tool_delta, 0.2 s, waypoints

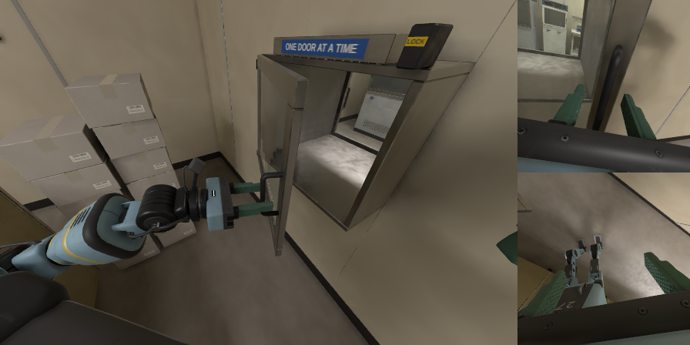R 291 146 66, 0 100 0, 97 0 -24, 110. L 10 276 276, 97 9 24, 24 0 -97, 52. Camera 1398, 0 60 80, 100 0 0

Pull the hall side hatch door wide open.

R500500499500500500500 L500500506500500500500
